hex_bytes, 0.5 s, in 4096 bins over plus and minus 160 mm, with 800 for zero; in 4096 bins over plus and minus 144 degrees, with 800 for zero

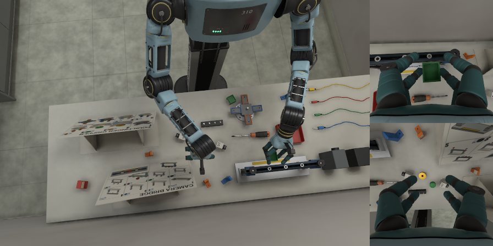R 71 1068 120, 0 100 0, -100 0 -5, 53, tips 18 -34 131, 19 34 131, -19 34 131, -19 -34 131. L 392 1053 98, -7 76 -65, -99 -11 -2, 46, tips 18 31 131, 19 -31 131, -19 -25 132, -19 24 131. Base. Camera 1315, 1 97 24, 100 -1 0

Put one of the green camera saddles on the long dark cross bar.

8048008028008008008748008008008008008008008008008008008008E87ECA0A8157FD806969800800800800800800800800800800800800800800800
